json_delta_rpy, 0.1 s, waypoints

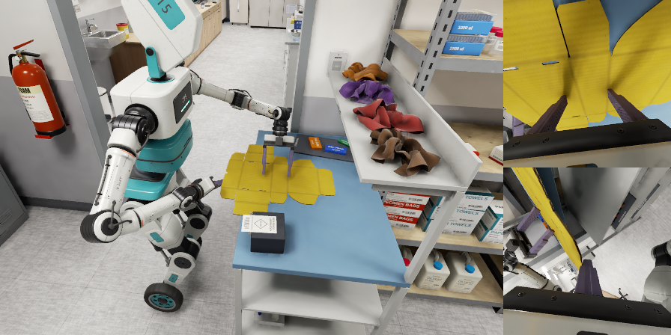R 286 -35 812, 38 85 -36, -68 0 -73, 0. L 517 37 839, 1 -50 -86, 100 1 0, 100. Base. Camera 521 -1021 1621, -9 81 -58, 99 12 2

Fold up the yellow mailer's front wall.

{"right": {"position": {"x": 27.5, "y": 9.3, "z": 41.9}, "rotation": {"roll": -0.2, "pitch": 2.3, "yaw": 0.2}}, "left": {"position": {"x": -0.1, "y": -1.1, "z": -12.6}, "rotation": {"roll": 0.5, "pitch": 0.1, "yaw": 0.0}}}
